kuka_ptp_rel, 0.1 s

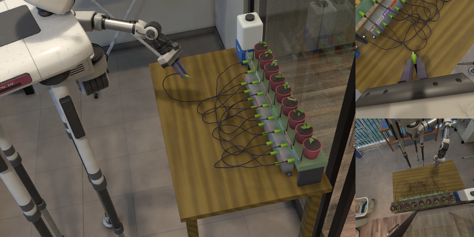R joints -92 96 96 132 -106 -49 26, 626 47 149, 29 -50 -82, -86 -51 0, 12. Torso joints 671. Base. Camera 37 -1233 1335, 27 64 -72, 88 -47 -10

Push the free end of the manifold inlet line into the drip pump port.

PTP_REL {A1 0.18, A2 0.14, A3 -0.17, A4 -3.18, A5 -1.23, A6 -0.18, A7 0.84}
GRIP(0.0)
SET_torso({t1 -3.1})
